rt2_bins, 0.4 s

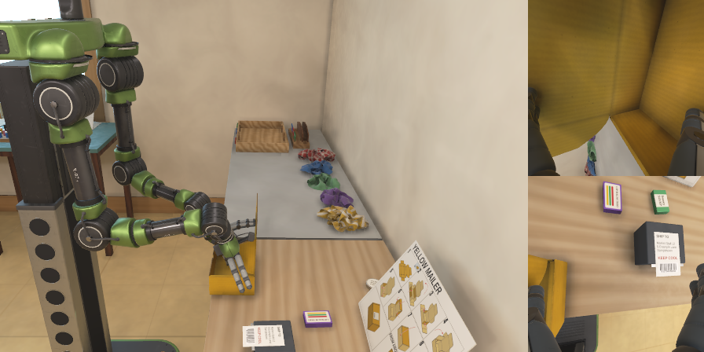R 530 -229 972, 41 -21 -89, 8 -96 27, 126, tips 0 -101 128, 12 102 129, -12 100 130. L 521 45 917, 88 1 -47, -47 -1 -88, 126, tips 0 100 130, 12 -101 130, -12 -102 129. Base. Camera 536 -1234 1739, 4 92 -39, 100 -3 3

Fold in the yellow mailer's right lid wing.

0 134 161 132 140 87 101 0 128 127 126 128 128 128 128 128 128 128 128 128 128 128 128 0 128 129 128 128 127 128 128 128 128 128 128 128
